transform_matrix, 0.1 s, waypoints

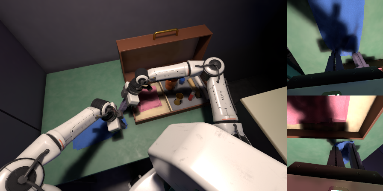R 485 2 860, 6 53 -85, -93 34 15, 2. L 412 30 836, -6 -21 -98, 95 -30 1, 4. Base. Camera 123 88 1584, 44 -29 -85, -56 -83 -1
right matrix: -0.369 -0.928 0.056 0.485 -0.777 0.341 0.529 0.002 -0.510 0.151 -0.847 0.860; gripper: 0.002
left matrix: 0.293 0.954 -0.057 0.412 0.932 -0.299 -0.205 0.030 -0.213 0.007 -0.977 0.836; gripper: 0.004
base: 0.000 0.000 0.000

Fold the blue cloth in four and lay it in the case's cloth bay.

right matrix: -0.371 -0.927 0.052 0.485 -0.779 0.341 0.527 0.002 -0.506 0.155 -0.849 0.860; gripper: 0.000
left matrix: 0.296 0.954 -0.051 0.413 0.931 -0.300 -0.206 0.030 -0.212 0.014 -0.977 0.831
